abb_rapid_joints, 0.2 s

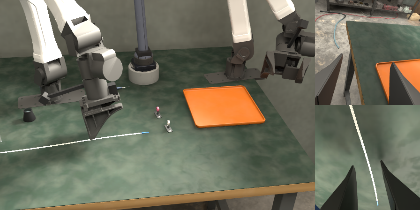R joints 30 -12 138 37 89 -60, 290 -210 23, 23 15 -96, -97 2 -23, 40. L joints -64 -15 157 43 19 89, 280 350 118, 84 -44 -32, -45 -89 5, 75. Camera 1134 -260 642, -81 22 -54, 26 97 1
T_ROB_R: MoveAbsJ [29.7,-11.6,138.5,37.3,89.1,-60.3], vmax, fine, tool0;
T_ROB_R: g_MoveTo 40.2;
T_ROB_L: MoveAbsJ [-63.9,-15.4,156.9,42.8,19.0,88.5], vmax, fine, tool0;
T_ROB_L: g_MoveTo 75.0;

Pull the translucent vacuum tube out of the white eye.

T_ROB_R: MoveAbsJ [29.7,-14.6,134.8,43.7,89.1,-60.2], vmax, fine, tool0;
T_ROB_R: g_MoveTo 51.0;
